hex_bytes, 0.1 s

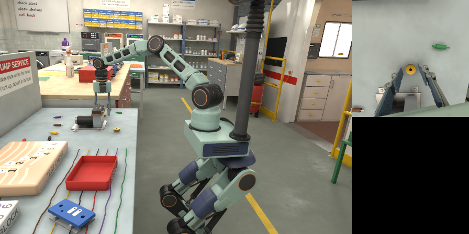R -406 425 1361, -1 100 1, 93 0 36, 50. Base. Camera 455, 1 31 95, 100 -5 0

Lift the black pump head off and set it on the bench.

7F47FD78D81B8077E6A3D800800800
